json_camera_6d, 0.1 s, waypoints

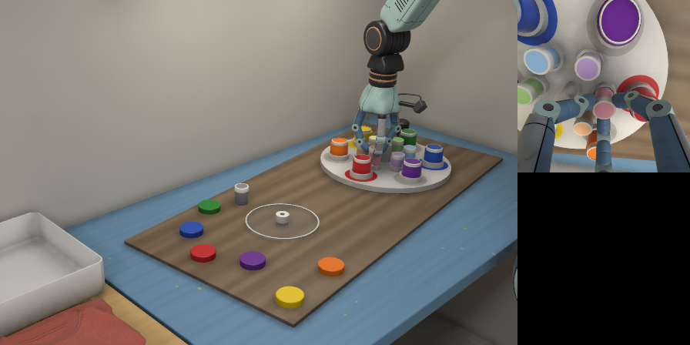R 263 -55 1500, -2 91 41, -88 18 -44, 23, tips 0 -19 146, 17 10 145, -17 10 146. Base. Camera 628, 1 -91 -41
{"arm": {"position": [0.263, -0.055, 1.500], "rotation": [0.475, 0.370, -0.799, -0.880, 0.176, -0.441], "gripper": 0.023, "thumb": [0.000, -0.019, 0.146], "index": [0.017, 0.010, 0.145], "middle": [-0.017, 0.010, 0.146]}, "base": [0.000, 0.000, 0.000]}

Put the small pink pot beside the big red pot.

{"arm": {"position": [0.263, -0.048, 1.503], "rotation": [0.475, 0.371, -0.798, -0.880, 0.176, -0.441], "gripper": 0.008, "thumb": [0.000, -0.003, 0.138], "index": [-0.001, -0.001, 0.135], "middle": [0.001, -0.002, 0.135]}, "base": [0.000, 0.000, 0.000]}
